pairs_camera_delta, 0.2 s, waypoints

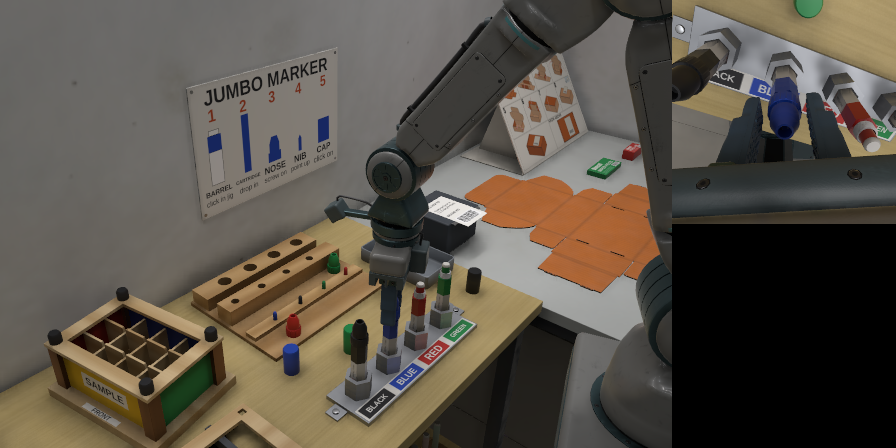R 80 122 887, -1 87 49, 28 -47 83, 33. Camera 652, 0 -87 -49

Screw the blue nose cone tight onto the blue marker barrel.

position x=+0 y=+0 z=+0 rotation rx=-0.1 ry=-25.7 rz=-14.6
